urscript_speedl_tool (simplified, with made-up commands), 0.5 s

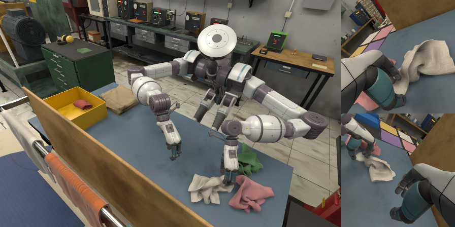R 42 690 589, 1 100 -1, 42 -1 -91, 40, tips 22 28 153, 30 88 155, 6 88 154. L 319 793 526, 1 100 -6, -5 6 100, 41, tips 21 -27 153, 30 -88 155, 6 -88 155. Base. Camera 825, 3 61 79, 100 -5 0

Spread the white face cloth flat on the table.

right: speedl(in_tool([0.000, 0.000, 0.000, 0.00, 0.00, 0.00]), a=5)
right: rq_move(169)
right: set_thumb([0.000, 0.000, 0.000])
right: set_index([0.000, 0.000, 0.000])
right: set_middle([0.000, 0.000, 0.000])
left: speedl(in_tool([-0.001, -0.005, 0.023, 0.02, 0.01, 0.03]), a=5)
left: rq_move(169)
left: set_thumb([0.000, 0.000, 0.000])
left: set_index([0.000, 0.000, 0.000])
left: set_middle([0.000, 0.000, 0.000])
set_base([0.000, 0.000, 0.000])
